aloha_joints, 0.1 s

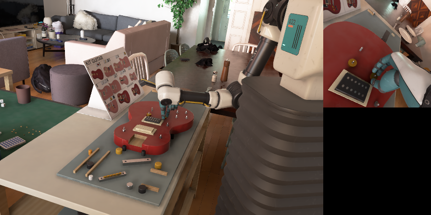R joints 6 7 89 -28 -111 110, 340 -376 70, 0 0 -100, -47 -88 0, 14, tips 15 32 124, 23 62 125, 6 61 125, -10 41 60, -22 40 54. Torso joints 444. Base. Camera 611 739 604, -20 -90 -40, -98 18 9
[0.110, 0.115, 1.550, -0.494, -1.932, 1.919, 0.15, 0.015, 0.032, 0.124, 0.023, 0.062, 0.125, 0.006, 0.061, 0.125, -0.010, 0.041, 0.060, -0.022, 0.040, 0.054, 0.444, 0.000, 0.000, 0.000]

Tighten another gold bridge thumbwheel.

[0.085, 0.111, 1.579, -0.514, -1.885, 1.843, 0.15, 0.015, 0.032, 0.124, 0.024, 0.064, 0.125, 0.006, 0.062, 0.125, -0.010, 0.041, 0.060, -0.022, 0.040, 0.054, 0.444, 0.000, 0.000, 0.000]
